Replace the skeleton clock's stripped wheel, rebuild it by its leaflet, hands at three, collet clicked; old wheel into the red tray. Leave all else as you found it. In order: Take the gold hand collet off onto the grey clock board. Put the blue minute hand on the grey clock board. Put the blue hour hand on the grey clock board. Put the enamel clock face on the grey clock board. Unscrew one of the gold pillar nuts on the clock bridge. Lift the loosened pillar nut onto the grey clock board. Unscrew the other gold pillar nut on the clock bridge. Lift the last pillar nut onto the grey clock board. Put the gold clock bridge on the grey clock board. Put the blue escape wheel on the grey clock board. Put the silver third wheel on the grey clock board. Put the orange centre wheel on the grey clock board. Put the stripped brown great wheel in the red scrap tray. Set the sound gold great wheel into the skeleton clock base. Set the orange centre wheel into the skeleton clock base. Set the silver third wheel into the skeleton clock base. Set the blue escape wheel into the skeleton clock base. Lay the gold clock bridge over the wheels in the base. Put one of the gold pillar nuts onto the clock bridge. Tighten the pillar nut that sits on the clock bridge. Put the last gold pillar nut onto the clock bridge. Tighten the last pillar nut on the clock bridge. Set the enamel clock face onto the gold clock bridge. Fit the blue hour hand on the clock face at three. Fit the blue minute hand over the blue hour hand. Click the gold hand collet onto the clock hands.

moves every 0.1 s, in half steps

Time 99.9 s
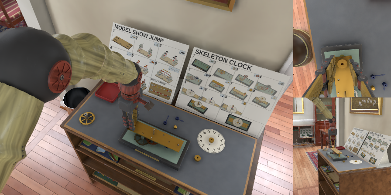C550 R489691381500600500559500581034e461549309

R500498497501618501500
R500496497500618503500
R500496497500620503500
R503496497501620501500
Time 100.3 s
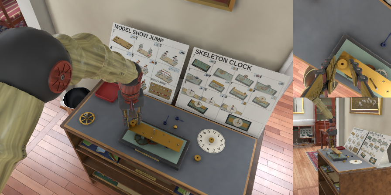C550 R489691381500600500600500505034e461549309

R501498496500620500500
R500496497500620503500
R500496497501618501500
R501496499501618501500
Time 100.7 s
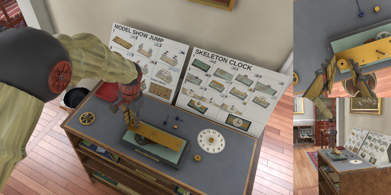C550 R489691381500600500567500425034e461549309

R500498497501620501500
R500498497500620503500
R500496497500620503500
R503496497500620500500
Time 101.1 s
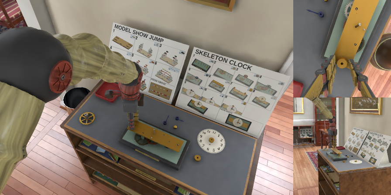C550 R489691381500600500494500400034e461549309

R503496497500618500500
R500496497501618501486
R500496497501620501500
R500496497501620501500
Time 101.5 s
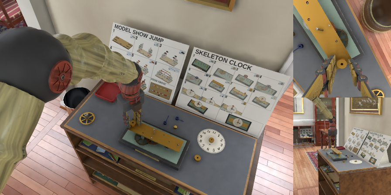C550 R489691381500600500418500442034e461549309

R500496497501620501500
R500496497501612501500
R501498499500570500500
hold
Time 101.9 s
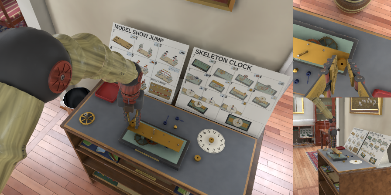C550 R489691381500600500401500514024e461549309

R500498497500502500493
hold
hold
hold
R501498499500450500500
